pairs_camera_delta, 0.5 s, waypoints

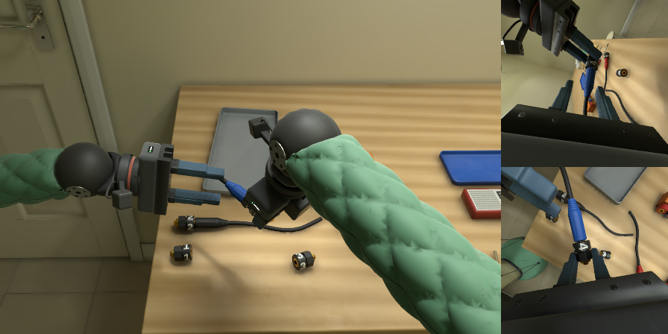R 27 76 738, -19 49 85, 72 -52 46, 26. L -58 32 759, 99 13 10, -17 80 58, 42. Camera 1545, 1 -73 -68

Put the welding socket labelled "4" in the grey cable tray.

R: position x=-9 y=-48 z=+69 rotation rx=-2.9 ry=+8.7 rz=+8.2 grip=-26 | L: position x=-33 y=-56 z=-13 rotation rx=+0.1 ry=+0.2 rz=+0.2
